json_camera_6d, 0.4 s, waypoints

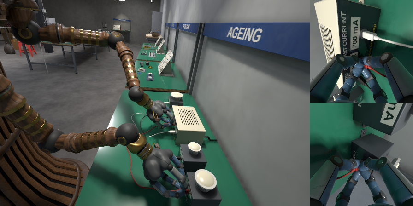R 102 310 543, 71 70 6, 43 -36 -83, 5, tips 0 -17 176, 6 -3 170, -2 8 171, -16 6 176. L 96 116 896, 69 58 44, -39 81 -44, 5, tips 0 17 176, 6 3 170, -2 -8 172, -16 -6 176. Camera 586, 8 -87 -48
{"right": {"position": [0.102, 0.310, 0.543], "rotation": [0.560, -0.611, 0.559, 0.432, -0.361, -0.827], "gripper": 0.005, "thumb": [0.000, -0.017, 0.176], "index": [0.006, -0.003, 0.170], "middle": [-0.002, 0.008, 0.171], "ring": [-0.016, 0.006, 0.176]}, "left": {"position": [0.096, 0.116, 0.896], "rotation": [0.609, -0.128, -0.783, -0.395, 0.807, -0.439], "gripper": 0.005, "thumb": [0.000, 0.017, 0.176], "index": [0.006, 0.003, 0.170], "middle": [-0.002, -0.008, 0.172], "ring": [-0.016, -0.006, 0.176]}}

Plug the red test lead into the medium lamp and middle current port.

{"right": {"position": [0.101, 0.312, 0.543], "rotation": [0.563, -0.608, 0.560, 0.435, -0.358, -0.826], "gripper": 0.010, "thumb": [0.000, -0.020, 0.176], "index": [0.008, -0.004, 0.170], "middle": [-0.002, 0.011, 0.172], "ring": [-0.018, 0.005, 0.176]}, "left": {"position": [0.095, 0.117, 0.898], "rotation": [0.613, -0.123, -0.780, -0.397, 0.806, -0.439], "gripper": 0.009, "thumb": [0.000, 0.020, 0.176], "index": [0.009, 0.004, 0.170], "middle": [-0.002, -0.011, 0.172], "ring": [-0.019, -0.005, 0.176]}}
